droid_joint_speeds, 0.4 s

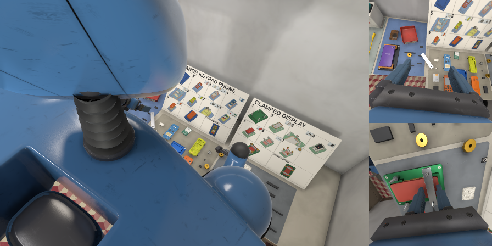R joints -6 5 103 -1 -107 96, 459 -179 855, 0 -1 -100, 100 -1 0, 30. L joints 29 -5 138 22 -98 154, 452 329 1029, 64 -7 -77, -11 -99 0, 94. Torso joints 713. Base. Camera -91 -190 1879, 54 27 -80, 54 -84 8

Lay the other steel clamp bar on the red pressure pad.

[0.00, 0.05, 0.20, 0.00, -0.25, 0.00, 0.68, 0.00, 0.00, 0.00, 0.00, 0.00, 0.00, 0.00, 0.000, 0.000, 0.000, 0.000]
